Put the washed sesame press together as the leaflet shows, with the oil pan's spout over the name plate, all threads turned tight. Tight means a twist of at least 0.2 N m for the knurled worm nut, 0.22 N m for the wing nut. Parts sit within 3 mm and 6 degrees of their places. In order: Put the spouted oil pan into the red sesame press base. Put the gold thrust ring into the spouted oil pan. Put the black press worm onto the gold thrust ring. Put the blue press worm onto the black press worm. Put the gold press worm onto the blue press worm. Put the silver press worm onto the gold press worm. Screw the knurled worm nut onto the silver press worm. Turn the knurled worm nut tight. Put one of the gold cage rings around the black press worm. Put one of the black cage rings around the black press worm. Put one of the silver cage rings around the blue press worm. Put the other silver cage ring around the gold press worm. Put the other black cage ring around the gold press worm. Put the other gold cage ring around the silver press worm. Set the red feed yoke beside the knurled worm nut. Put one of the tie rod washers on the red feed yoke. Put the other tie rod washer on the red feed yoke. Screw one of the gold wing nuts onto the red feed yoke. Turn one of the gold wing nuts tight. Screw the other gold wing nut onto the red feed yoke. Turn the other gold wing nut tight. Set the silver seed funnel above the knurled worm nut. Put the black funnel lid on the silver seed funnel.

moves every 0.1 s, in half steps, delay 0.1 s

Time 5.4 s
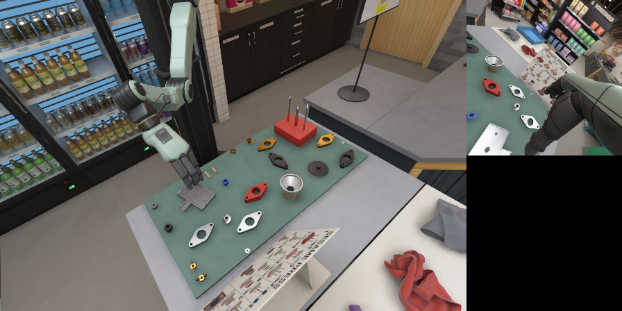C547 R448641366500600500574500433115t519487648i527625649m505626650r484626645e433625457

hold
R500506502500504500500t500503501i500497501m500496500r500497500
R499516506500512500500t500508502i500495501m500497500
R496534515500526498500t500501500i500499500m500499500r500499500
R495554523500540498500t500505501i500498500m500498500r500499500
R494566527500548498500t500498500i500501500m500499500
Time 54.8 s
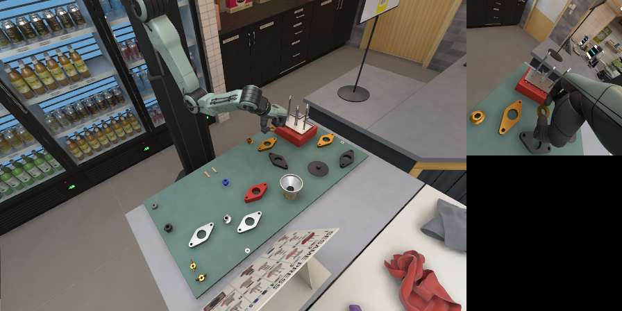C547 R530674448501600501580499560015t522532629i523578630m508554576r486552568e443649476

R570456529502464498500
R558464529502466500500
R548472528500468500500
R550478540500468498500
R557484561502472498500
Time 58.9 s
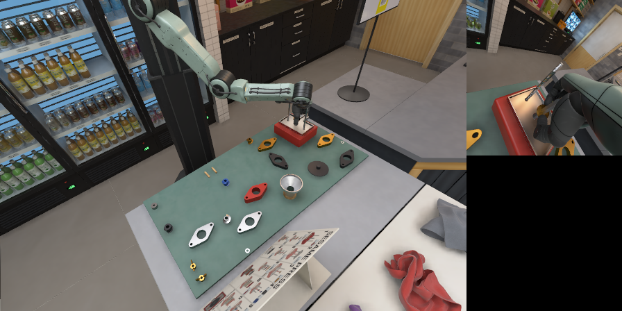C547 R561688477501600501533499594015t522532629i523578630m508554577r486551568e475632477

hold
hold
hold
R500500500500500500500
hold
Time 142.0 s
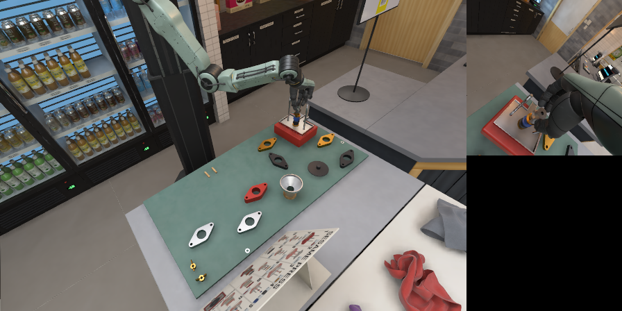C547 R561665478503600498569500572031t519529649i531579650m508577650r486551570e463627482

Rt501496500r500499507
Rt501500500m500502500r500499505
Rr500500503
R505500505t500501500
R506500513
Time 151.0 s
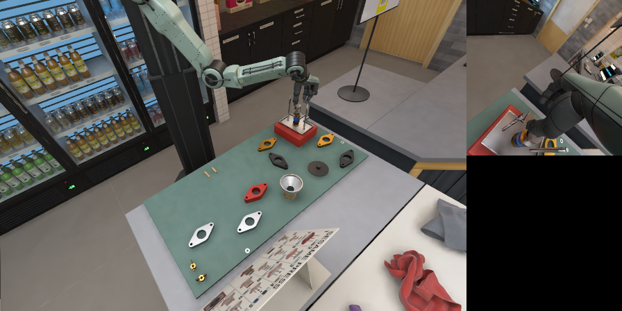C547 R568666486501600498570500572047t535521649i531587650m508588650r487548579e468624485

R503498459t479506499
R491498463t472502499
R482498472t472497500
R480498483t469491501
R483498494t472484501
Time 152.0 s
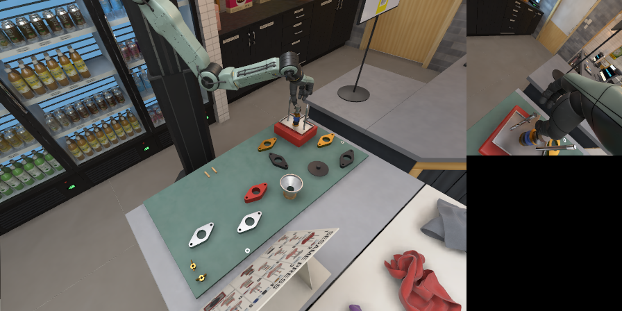C547 R563667488502600499570500572042t516526648i531587650m508588650r487548579e463628486

R540496479t480488497
R537496463t479494497
R528498452t475498497
R517500447t471501497
R501504449t469501497
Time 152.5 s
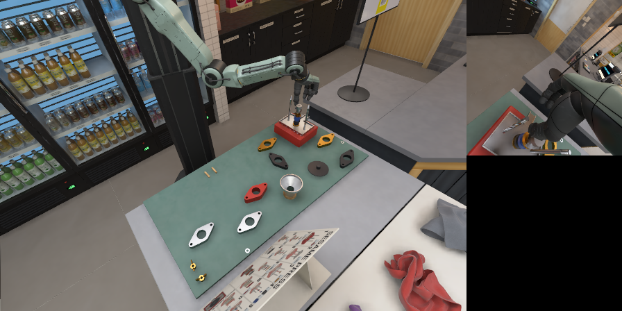C547 R568665486501600499571500570050t528519649i531587650m508588650r487548579e468624485

R490508453t467498496
R483510464t466494496
R480508472t465487497
R479506466t467483497
R484504458500492498500t468481497
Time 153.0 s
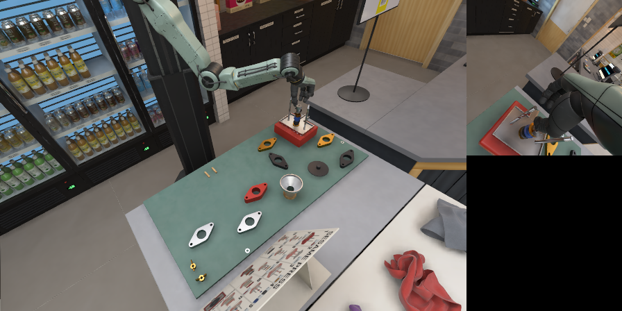C547 R561666483501600498570500571038t522530648i531587650m508588650r487548579e464627484

R496502472502470500500t483494497
R499504494500448502500t515504503
R501498506498440500500t521508503
R499496508500440500500t521508502
R498498502500440500500
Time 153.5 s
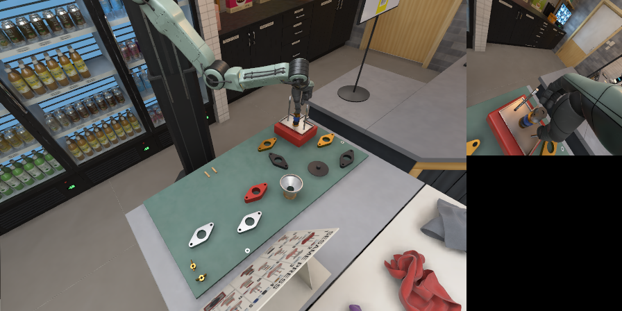C547 R560667478503600499539500592046t511522648i531587650m508588650r487548579e470622479

R497498496500446500500
R499498496500468502500
R500498498
hold
hold
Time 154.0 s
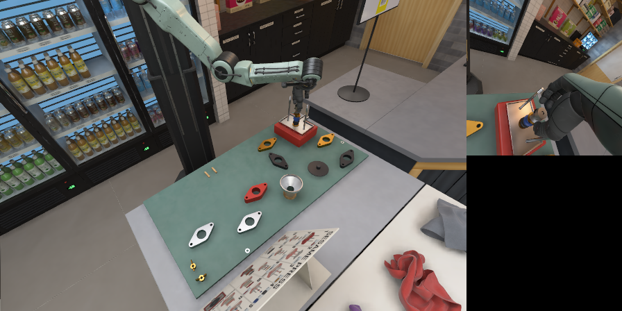C547 R560666478503600500508500600044t519525648i531587650m508588650r487548579e481613476

hold
hold
hold
hold
Ri500499500m500499500
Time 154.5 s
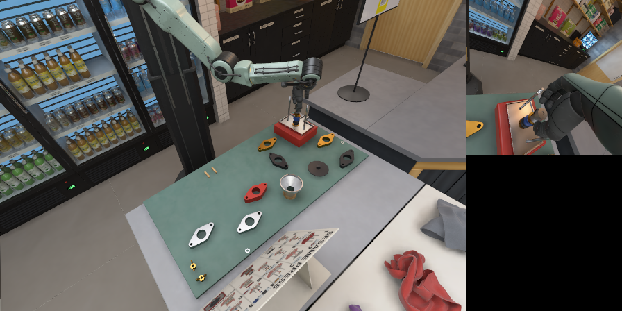C547 R560666478503600500508500600044t519525648i531587650m508588650r487548579e481613476

Rt500504500i500496500m500495500
hold
Rt500504500i500496500m500495500
Rt500503500i500496500m500495500
Rt500503500i500496500m500495500
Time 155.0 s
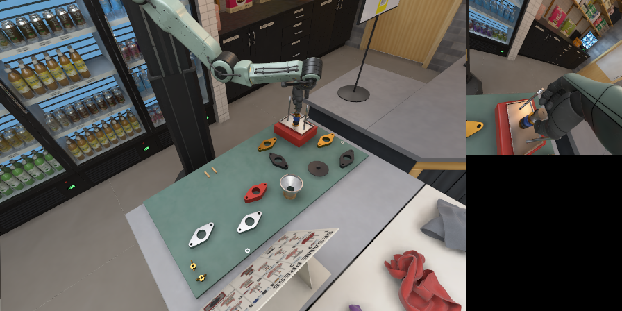C547 R560666478503600500508500600035t519529648i531583650m508582650r487548579e481613476

Rt500503500i500496500m500495500
Rt500504500i500496500m500495500
Rt500504500i500496500m500495500
Rt500504500i500495500m500495500
Rt500499500i500495500m500495500
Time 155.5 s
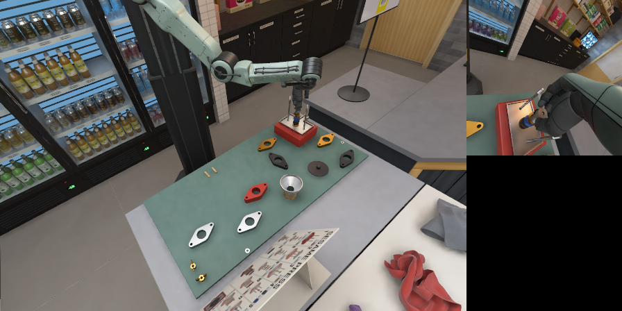C547 R560666478503600500508500600023t519533649i531576650m508574650r487548579e481613476

Ri500495500m499500500
Ri499495500m500501500
Rt501506499i499498499m500497499
Rt501514497i499496498m500493497r500500497
Rt501512498r500500496
Rt501513497i499494498m499493497
R500500498t501515496i498493497m499492497r500500497
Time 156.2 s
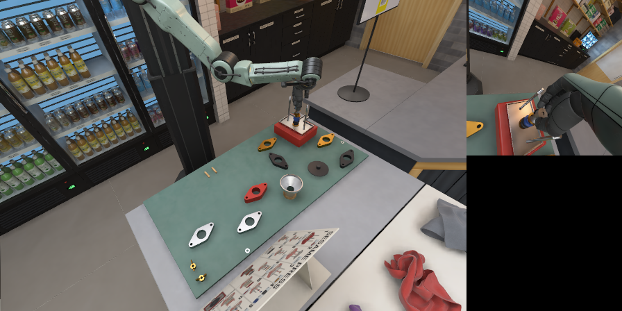C547 R560666478503600500508500600018t519535648i531572650m508572650r487548577e481613476

R499500496500502498500t502516496i498492498r500500497
R499500494500514498500r500500497
R501500494500530500500t502517495i499490497m500490496r500501497
R499500496500536500500t502519494i498488496m500488495r500501497
R499500496500536500500t502521493i498487495m500487494r500501497
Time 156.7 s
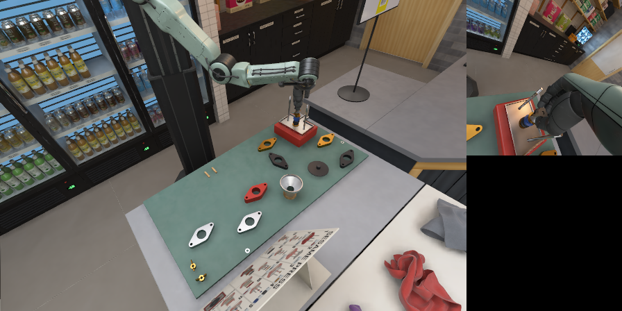C547 R560666477503600499519500598017t520536648i531573650m508572650r487549572e478615476

R499500496500538500500m499487494r500501497
R497500496500538500500r500501498
R497500496500538500500r500502498
R497500496500538500500
R497500496500536498500
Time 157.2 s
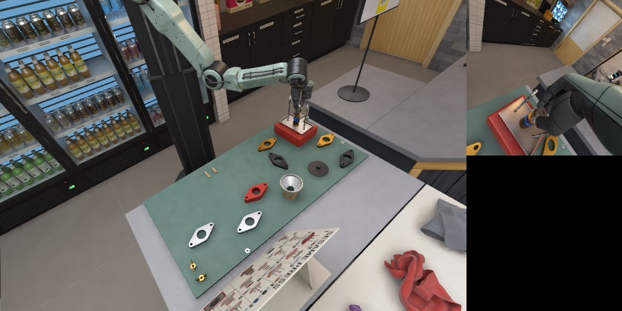C547 R560666477502600499551500586016t519537648i531572650m508572650r486551568e468623479

R497500496498536498500
R497500496498538500500
R497500496500538500500
R497500496500536500500
R497500496500536500500
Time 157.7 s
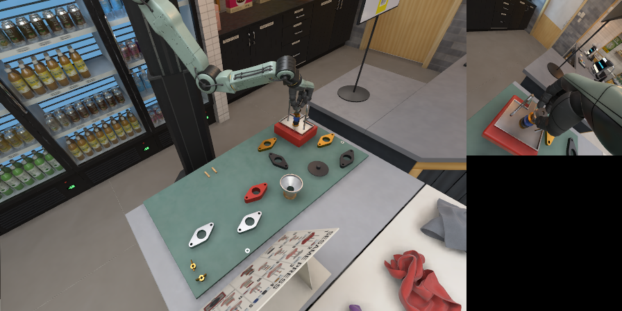C547 R560666478502600498578500563016t519537648i531572650m508572650r486552567e460629484

R497500496498538500500
R497500496498538500500
R497500496500538500500
R497500496500538500500
R497500496498538500500
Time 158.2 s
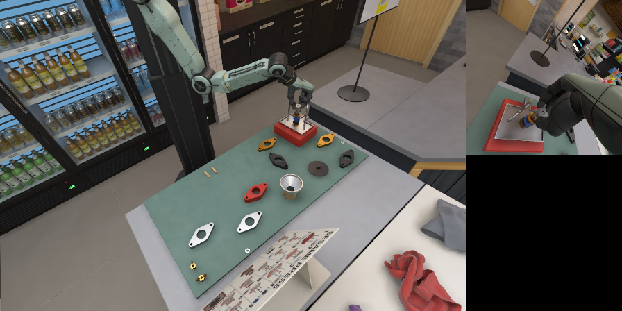C547 R560666478501600498594500533016t518537648i531572650m508572650r486552567e453633488

R496500499498534500500
R496500497500522500500
hold
hold
R498500498500500500500
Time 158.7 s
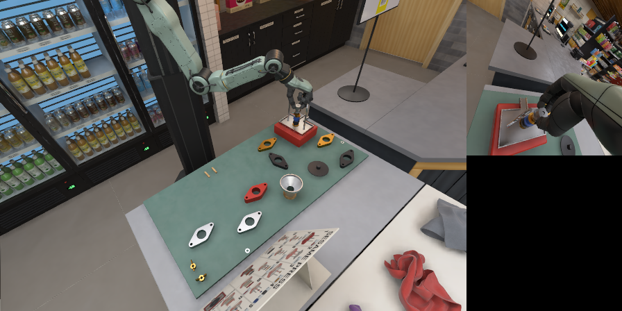C547 R560666478501600498599500510017t517537648i531571650m508573650r486552567e450634491

Rt506520494i497489496m499485493
hold
hold
R500500500500500500500t507521493
hold
hold
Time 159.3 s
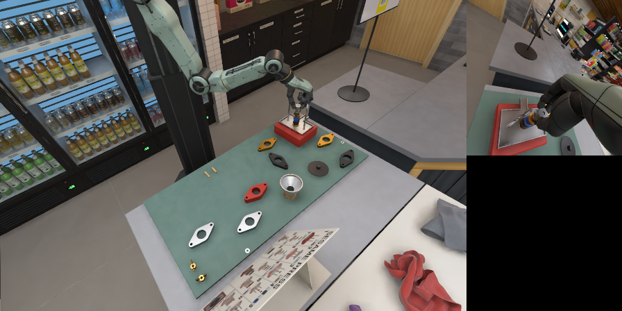C547 R560666478501600498599499511017t517536648i531571649m507572650r486552567e451634491

hold
Rt507521494m500487494
Rt504510498i499495499m500494498
Rt500501500i500501500m499500500
Rt500499500m499500500
Rm500501500
Rt501499500i500501500
Ri500501500m500501500
Rt501495500i500506500m500506500r500499501
Rt502494500i500509500m500510499r500498506
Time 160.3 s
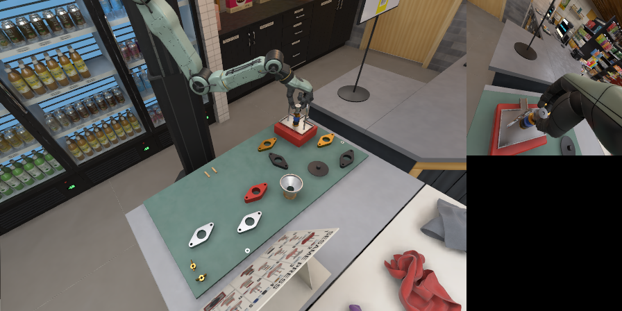C547 R560666478501600498599499511023t517533648i531574650m507575650r486552567e451634491

Rt502496500i500507500m501507499r500497508
Rt501500500m501503500r500497508
R500500498t501501500r500499506
R502500498498502500500r500500504
R502500498498484500500
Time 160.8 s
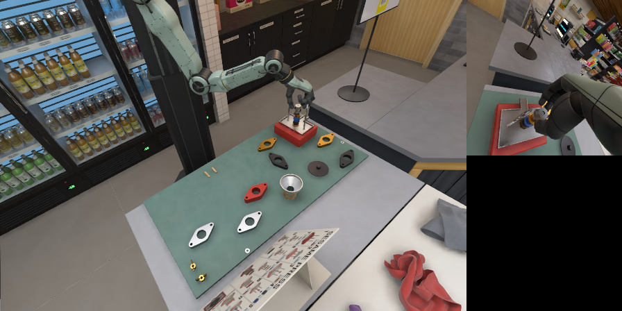C547 R560667478501600498599500511034t519529648i531582650m508583650r487548578e450634491

R500500500500454500500
R500500498500436500500r500500501
R502498498500430500500
R500498498500428500500
R500498500502426502500
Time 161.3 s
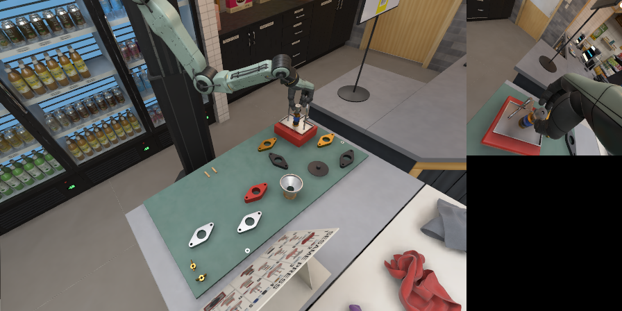C547 R560667478502600497582500557034t519529648i531582650m508583650r487548580e457631486

R500498500502426502500
R500498500500428500500
R498500498500428500500
R498498498500428502500
R500496500502444502500
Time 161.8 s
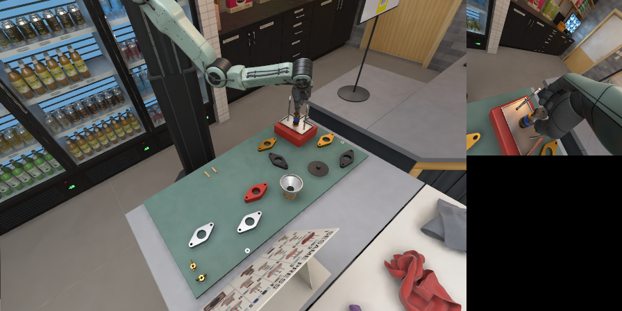C547 R560667477504600499526500597034t519529648i531582650m508583650r487548580e473619478

R500496502502474502500
hold
hold
hold
hold
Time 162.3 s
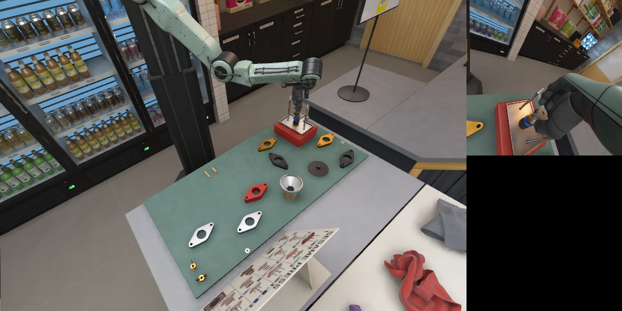C547 R560666478503600500507500600034t519529648i531582650m508583650r487548580e481613476

Ri500499500m500498500
Rt500504500i500496500m500495500
Rm500495500
Ri500496500m500495500
Rt500503500i500496500m500495500
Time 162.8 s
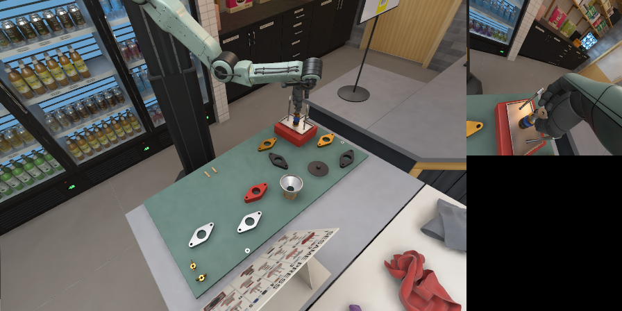C547 R560666478503600500508500600027t519532648i531578650m508578650r487548580e481613476

Rt500503500i500496500m500495500
Rt500500501i500496500m500495500
R500500500t500498500i500496500m500499500
Ri500496500
Ri500495500
Rt500502500i499500500m500499499
Rt501510498i499497498m500495498r500500498
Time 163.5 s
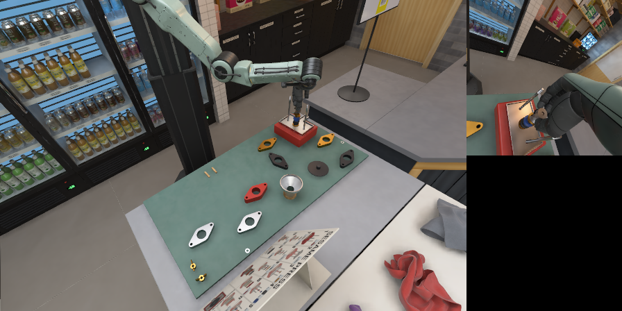C547 R560666478503600500508500600022t519532648i531571650m508574650r487548580e481612476

Rt501515497i499494498m499493497r500500496
Rt501512497i499494498
Rt501513497i499493498m499493497r500500496
R500500498t501515496i498492497m500491497r500500497
R501500496498502500500r500500497
R501500494498516500500t501516496r500501497
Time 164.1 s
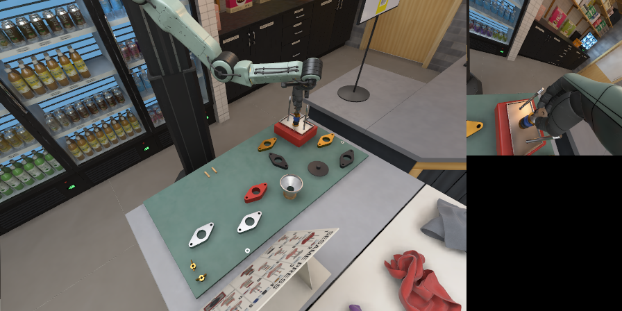C547 R560666478503600500508500600017t520535648i531571650m508572650r487548574e481612476

R499500494500530500500t501518495i498490497m499489496r500501497
R499500494500536498500t502520494i498489496m499488495r500501497
R499500494500536498500t504522493i498488496m499486494r500501497
R499500496500538500500
R501500496500538500500t506520494r500501498
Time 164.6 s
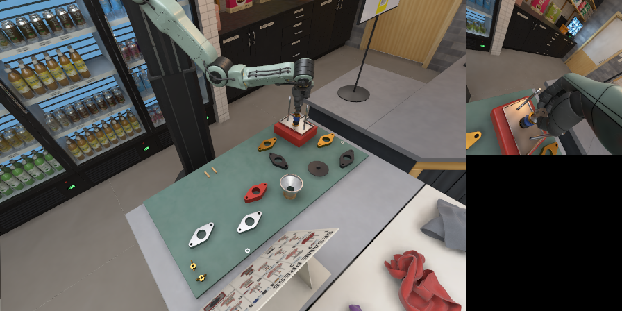C547 R560666477503600499532500595016t517537648i531571650m508573650r487550569e474619477

R501500496500538500500r500502499
R501500496498538498500
R501500496498538498500t509520494
R501500496500538500500
R501500494500538500500
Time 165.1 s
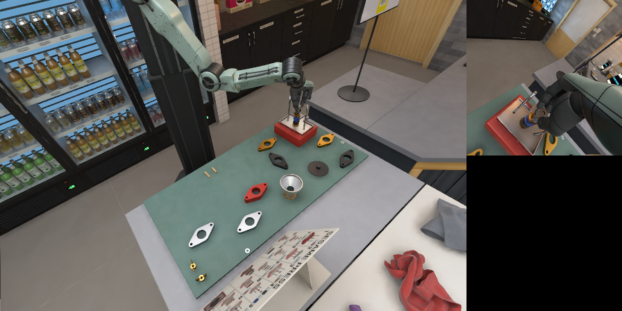C547 R560666478502600498562500578015t514538648i531569649m508573650r486552567e465626481

R499500494498538498500t511520493m499485493
R499500496498540498500
R501500494500540500500
R501500494500538500500t512520494
R501500494498538500500
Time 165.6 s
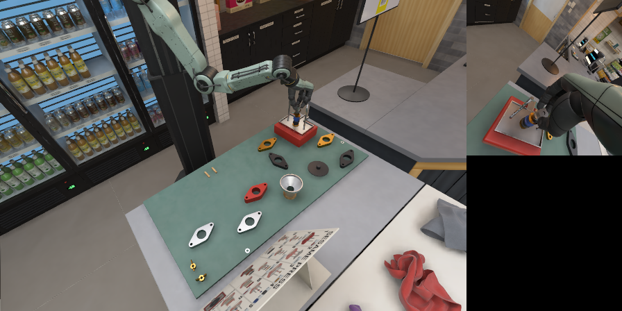C547 R560667478502600498585500552014t514538647i531569649m507573650r486552567e457631485

R499500494498540500500
R499500494498540498500t513521494
R499500494498540498500
R499500494500538500500t515521493
R499500492500524500500
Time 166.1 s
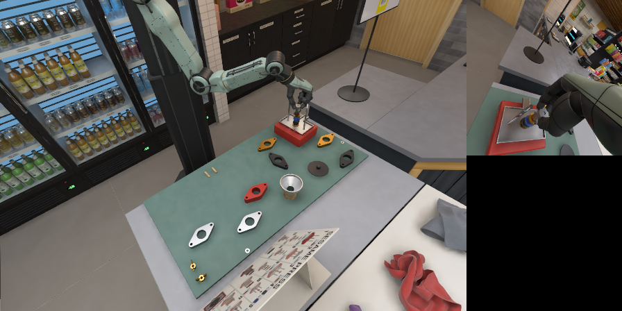C547 R560666478501600497598500521015t514538647i531568649m507574650r486552567e451634490

Rt510520494m500483492
R499498490498506500500t501517495m500482492
hold
hold
R500500498500500500500t500517494i498493497
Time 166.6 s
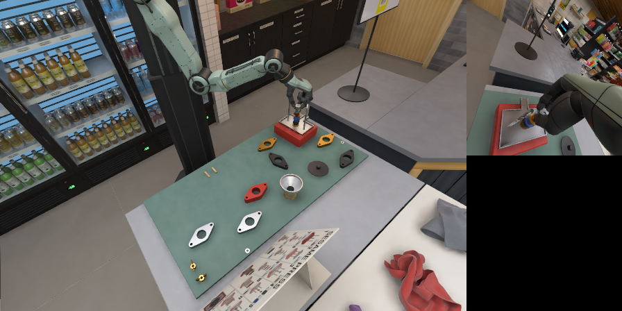C547 R560666479501600497599500511012t525540648i531566649m508574650r486552567e450634491

hold
hold
Rt499517494i498494497m499482491
R500500500500500500500
hold
